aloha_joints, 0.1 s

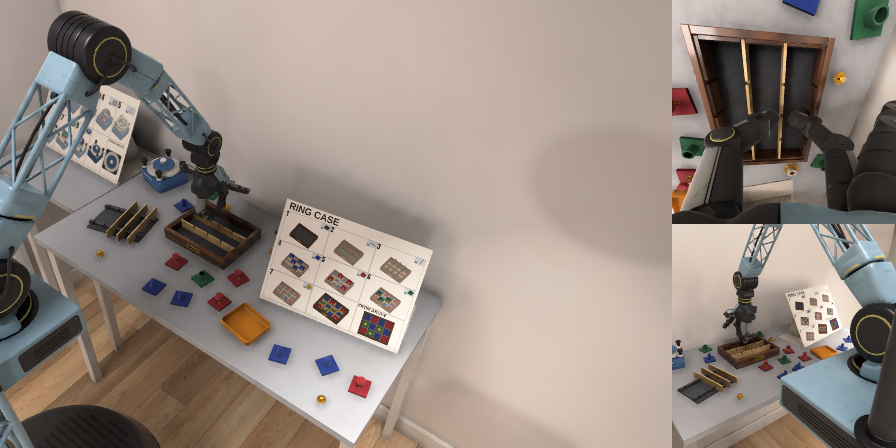R joints 1 38 2 108 -3 27 2, 725 15 883, 12 1 -99, 99 3 12, 12, tips 0 -19 176, 30 124 158, 0 16 178, -30 124 158. Torso joints 507. Camera -209 -905 1987, 67 35 -65, 54 -83 11
[0.012, 0.658, 0.043, 1.891, -0.050, 0.478, 0.034, 0.08, 0.000, -0.019, 0.176, 0.030, 0.124, 0.158, 0.000, 0.016, 0.178, -0.030, 0.124, 0.158, 0.507]

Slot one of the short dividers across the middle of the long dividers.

[0.008, 0.639, 0.050, 1.903, -0.054, 0.485, 0.025, 0.12, 0.000, -0.024, 0.176, 0.030, 0.124, 0.157, 0.000, 0.021, 0.178, -0.030, 0.124, 0.157, 0.508]
